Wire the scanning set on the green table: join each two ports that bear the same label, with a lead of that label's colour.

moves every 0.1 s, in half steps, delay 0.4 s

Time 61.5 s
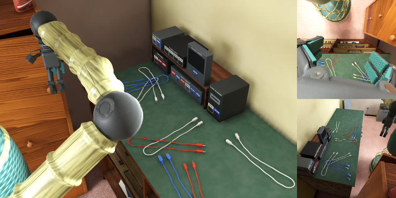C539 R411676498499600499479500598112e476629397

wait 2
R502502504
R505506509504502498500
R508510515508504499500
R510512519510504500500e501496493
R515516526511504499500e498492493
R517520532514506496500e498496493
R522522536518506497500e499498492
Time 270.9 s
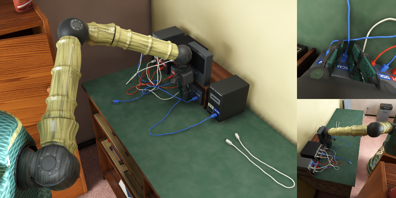C539 R537749572512599507452500588026e422647540

R458446481500482500500e460456477
R438438474500458500532e450436463
R432436482500440500500e453426453
R437434494500434500516e466428451
R441440503499432502500e474434450
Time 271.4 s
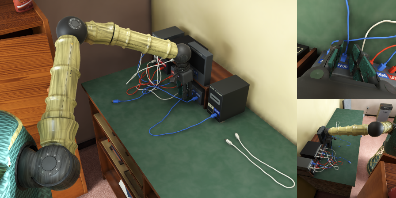C539 R535746571512599507451500587027e420645539

R437450507499430502500e477440452
R434464508500428500500e493430440
R431474508500428500500e507424433
R430482507499428502500e503440443
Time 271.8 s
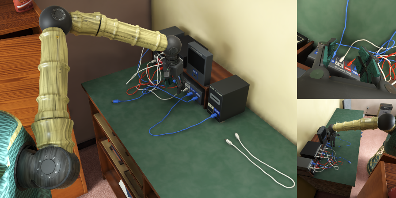C539 R522732568509599511421500561066e410630529

R428490508499428502500e497456456
R427496510499428502500e496466461
R428498508502428501500e499468463
R430500507502430501500e500472466
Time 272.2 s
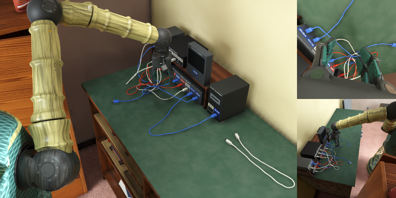C539 R507723569502599513401501511066e407614516

R428504508500430500500e501474470
R428516508499428502500e508480475
R431526508499428502500e514486483
R444546505500432500500e525494495
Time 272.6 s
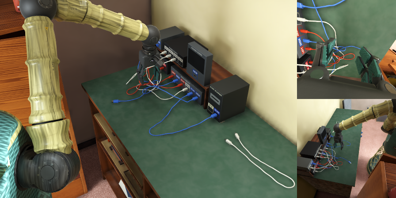C539 R491722571495599512410501456066e406606507

R458564504500432500500e539502506
R458570504502436501500e538508514
R449564505502442501500
R446544505500456500500
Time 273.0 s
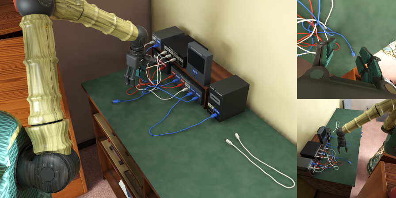C539 R476726573490599507446500416066e407602502

R452526504500474500500
R469514503500488500500
hold
hold
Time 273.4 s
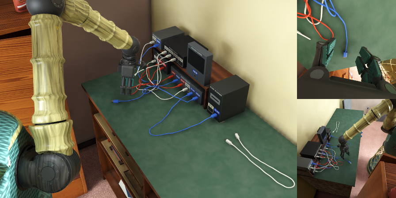C539 R465741574488599501493500400066e414603504

R500498500
hold
R498504499500500500460
R498522496500504500460e500508513
